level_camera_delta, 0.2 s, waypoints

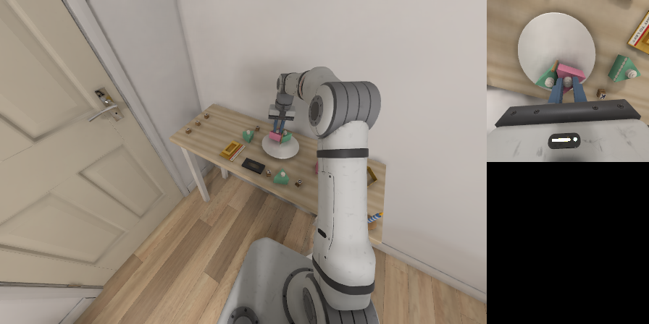R 169 519 623, 0 100 1, -99 0 12, 18. Base. Camera 1408, 0 78 63, 100 0 0

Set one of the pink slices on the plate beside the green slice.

R501510498500500500498 B500500500
